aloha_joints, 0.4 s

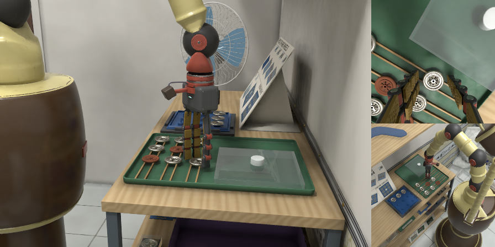R joints 14 17 44 97 -1 23 -35, 498 -116 32, -1 -1 -100, 38 -92 1, 58. Torso joints 257. Camera 394 -990 388, 8 95 -30, 100 -8 0
[0.240, 0.295, 0.763, 1.686, -0.021, 0.398, -0.610, 0.44, 0.257]

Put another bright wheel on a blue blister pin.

[0.240, 0.291, 0.766, 1.689, -0.019, 0.386, -0.613, 0.25, 0.257]
